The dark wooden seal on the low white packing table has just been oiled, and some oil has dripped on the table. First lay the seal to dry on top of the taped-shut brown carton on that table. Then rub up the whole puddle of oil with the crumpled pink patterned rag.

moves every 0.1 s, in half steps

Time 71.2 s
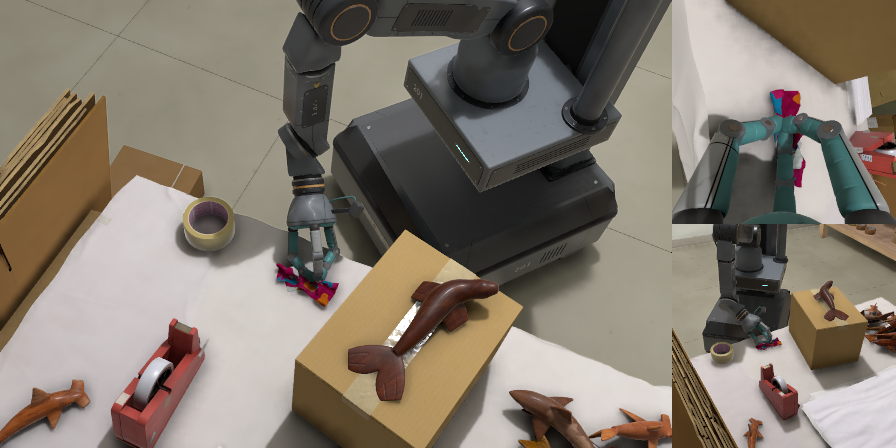C558 R513828428513555417419458459000t500492643i504500641m495505642e514715485

R562500523
R552500523
R511500508
R473500486
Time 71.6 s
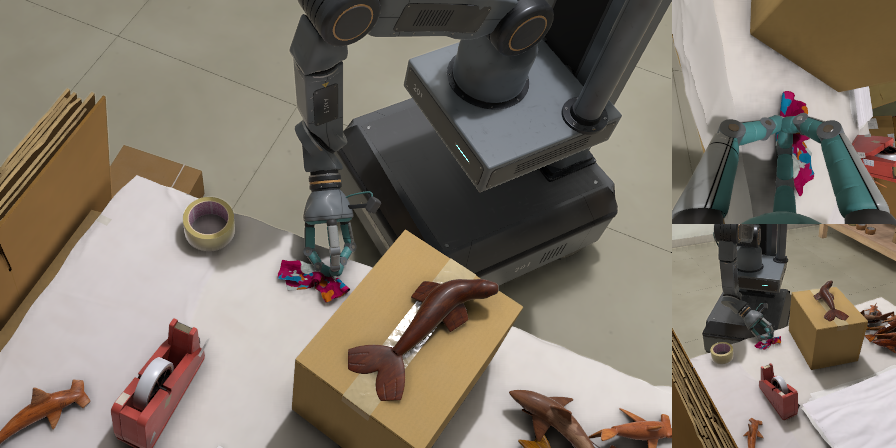C558 R519828431513555417419458459000t500492643i504500641m495505642e514715484

R451500465
R448500452
R447500447
R448500445
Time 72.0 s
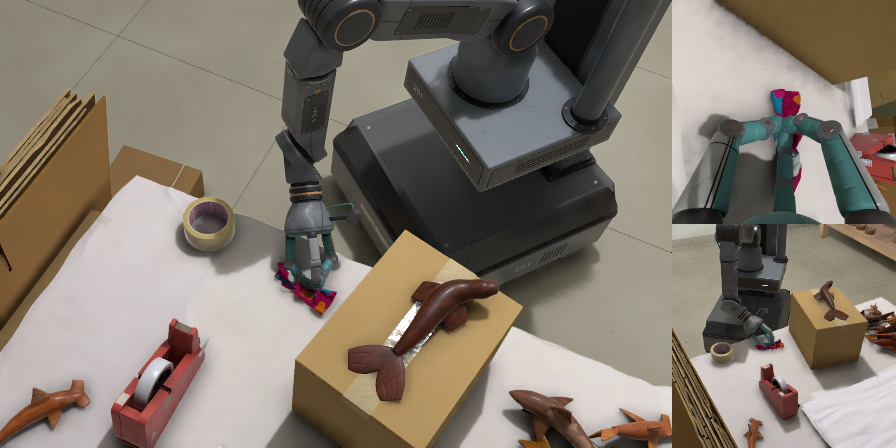C558 R510828423513555417419458459000t500492643i504500641m495505642e515716482

R449500444
R451500445
R451500445
R451500445
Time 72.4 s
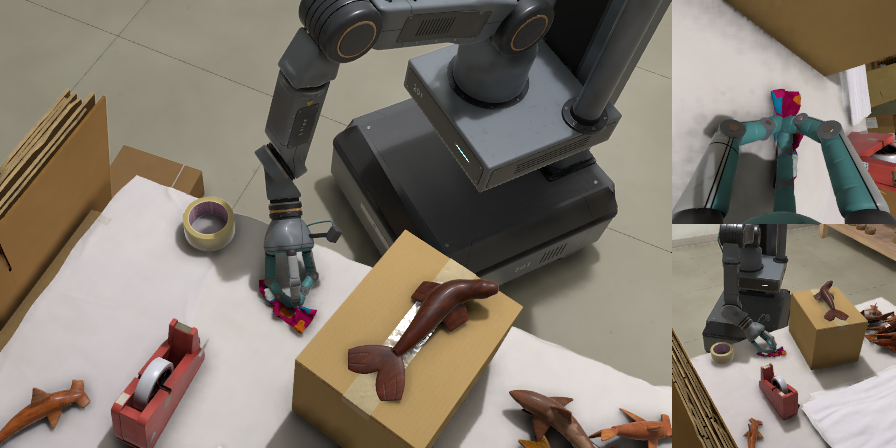C558 R502828413513555417419458459000t500492643i504500641m495505642e515718479

R451500442
R456500451
R472500467
hold
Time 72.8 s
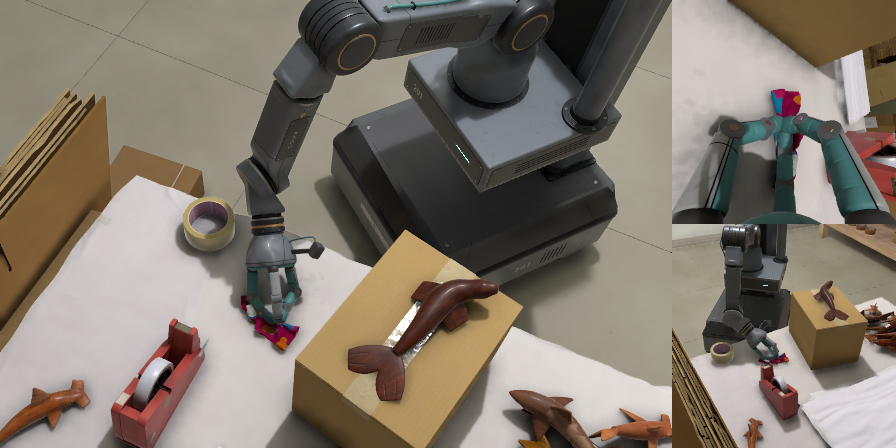C558 R495828406513555417419458459000t500492643i504500641m495505642e516722476

hold
hold
hold
hold
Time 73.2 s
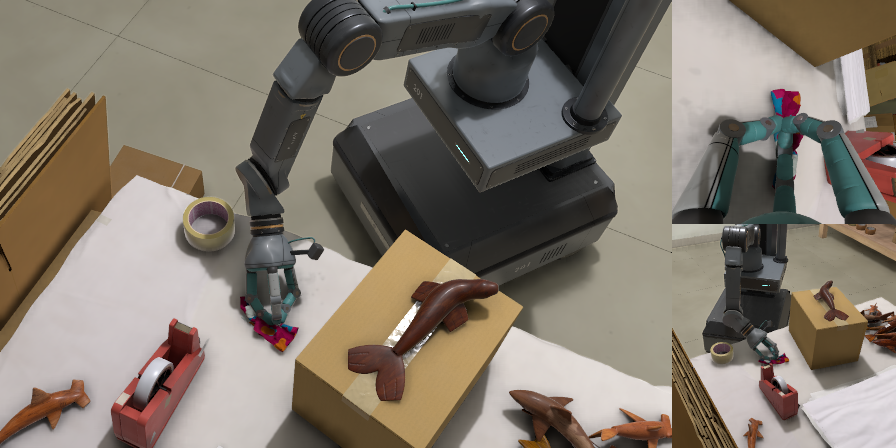C558 R495828406513555417419458459000t500492643i504500641m495505642e516722476

hold
R500496500t500519487i478489482m523485480
R500492500t500507494i489496492m512492490
R500484500t500483502i514510504m487506502
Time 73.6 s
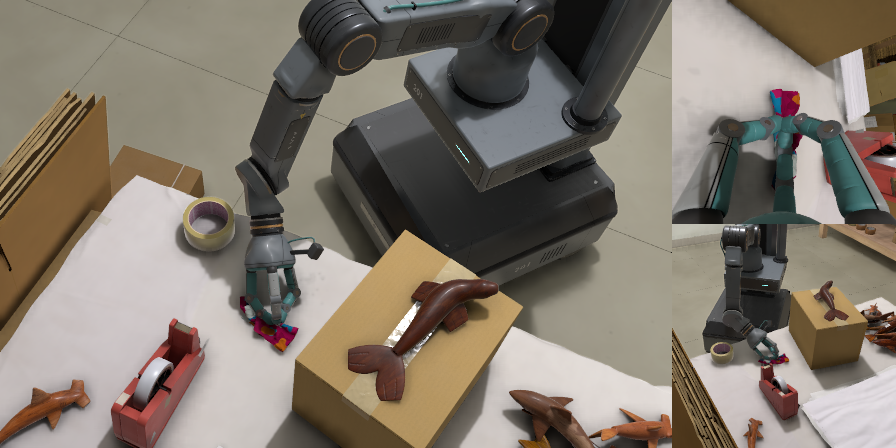C558 R495827406513555417419458459000t500490643i504500640m495504642e516722476

R503476500t500466503i533521506m469516504
R502462501t500469504i533522506m467518505
R502450501t500478502
R500434507t500488500
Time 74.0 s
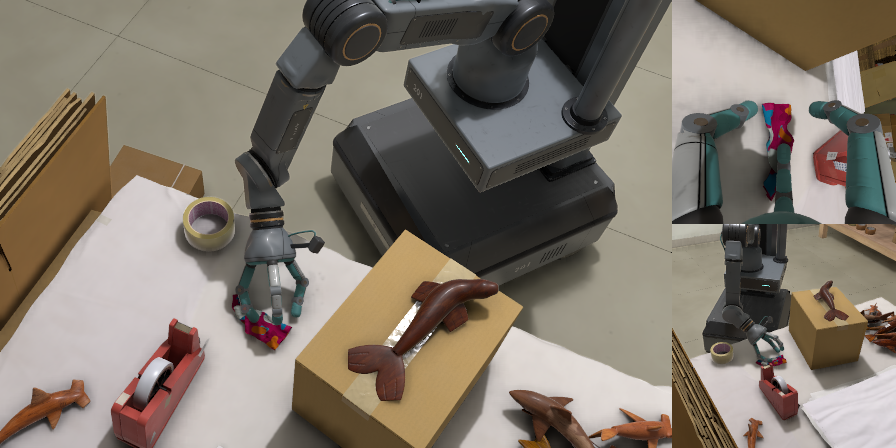C558 R495821406513555417419458459070t500456647i536521646m463521647e517718477

R498422516t500496500i504502500m496502500
R497418532t500501500
R494420545t500502500
R492428551
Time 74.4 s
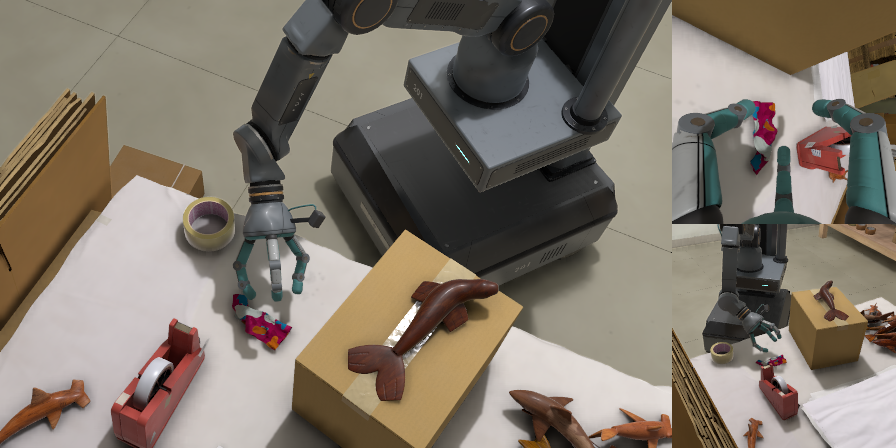C558 R494807411513555417419458460074t500455647i539522646m461522647e520706482

R492436551
R493446547
R494454543
R494460535
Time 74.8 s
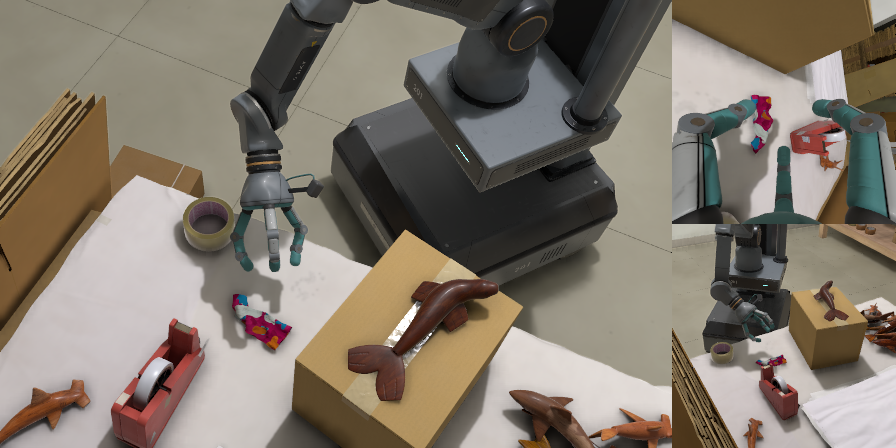C558 R493798419513555417419458460074t500455647i539522646m461522647e522698489

R496466529
R499478519
hold
hold
